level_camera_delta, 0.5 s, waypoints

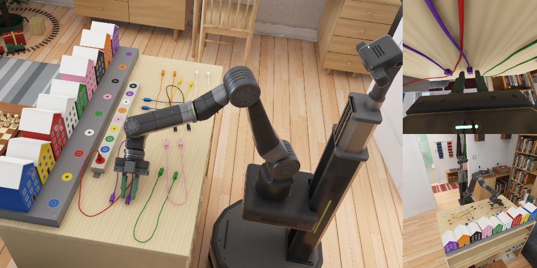R -164 1074 783, -8 65 -76, 99 0 -11, 24. Base. Camera 1962, 5 70 71, 100 -7 0

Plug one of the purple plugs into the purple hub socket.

R501505497500500500476 B500500500
